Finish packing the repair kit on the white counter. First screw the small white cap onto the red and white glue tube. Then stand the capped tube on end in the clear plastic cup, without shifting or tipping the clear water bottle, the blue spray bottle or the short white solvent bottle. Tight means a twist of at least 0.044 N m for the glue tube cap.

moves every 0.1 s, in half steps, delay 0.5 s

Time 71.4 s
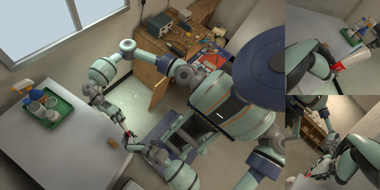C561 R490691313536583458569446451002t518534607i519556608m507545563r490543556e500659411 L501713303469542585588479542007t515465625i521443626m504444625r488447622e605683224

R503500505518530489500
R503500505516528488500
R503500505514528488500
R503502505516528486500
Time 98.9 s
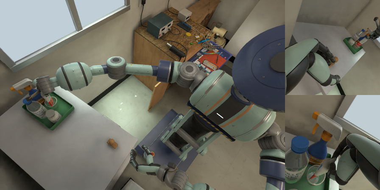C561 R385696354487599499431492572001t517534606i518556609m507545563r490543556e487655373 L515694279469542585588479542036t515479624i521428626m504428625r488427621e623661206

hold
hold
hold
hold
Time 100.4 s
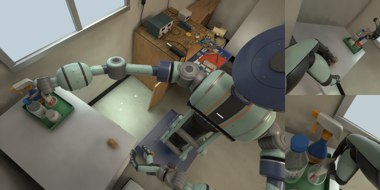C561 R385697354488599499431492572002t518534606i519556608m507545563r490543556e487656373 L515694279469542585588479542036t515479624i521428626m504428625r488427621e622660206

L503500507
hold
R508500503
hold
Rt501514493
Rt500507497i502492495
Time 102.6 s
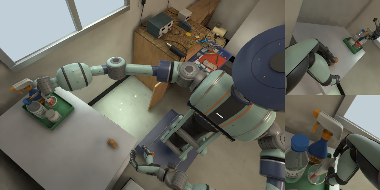C561 R385697354488599499431492572017t517525607i517569608m507544572r490541564e487656373 L515694278469542585588479542036t515479624i521428626m504428625r488427621e623660206

R518454503
R530450504
R550450505
R570458506500500500500
R584464506
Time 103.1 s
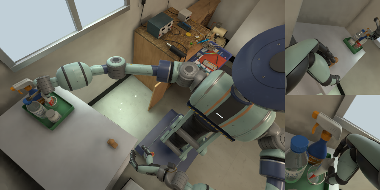C561 R385694354488599499431492572016t517525607i517569608m506544574r490540566e487654374 L515694278469542585588479542036t515479624i521428626m504428625r488427621e623660206

R588468507500500500500
R586472507
R574476505
R562482505
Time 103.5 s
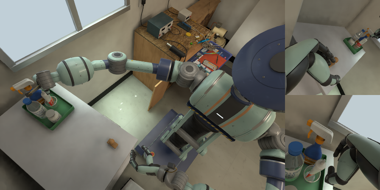C561 R393684354487599499431492572016t517525607i517569608m506544574r490540566e489653385 L515694278469542586588479542036t515479624i521428626m504428625r488427621e623660206

R546486505
R534488503
R522492503
hold
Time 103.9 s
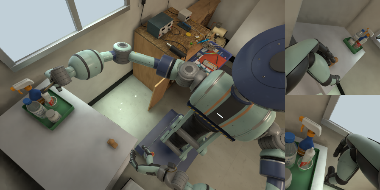C561 R411677355486599500431491572017t517525607i517569608m506544574r490540566e493652399 L515694279469542585588479542036t515479624i521428626m504428625r488427621e623660206

hold
hold
hold
hold
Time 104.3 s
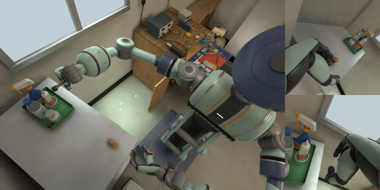C561 R419674355487599500431491572016t517525607i517569608m506544574r490540566e495651403 L515694279469542585588479542036t515479624i521428626m504428625r488427621e623660206

R502500502
hold
hold
hold
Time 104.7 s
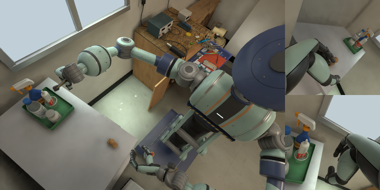C561 R420674355487599500431491572016t517525607i517569608m506544574r490540566e495651403 L515694278469542585588479542036t515479624i521428626m504428625r488427621e623660206

hold
hold
hold
hold
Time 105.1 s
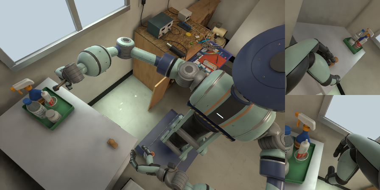C561 R420674355487599500431492572016t517525607i517569608m506544574r490540566e495651403 L515694278469542585588479542036t515479624i521428626m504428625r488427621e623660206

done
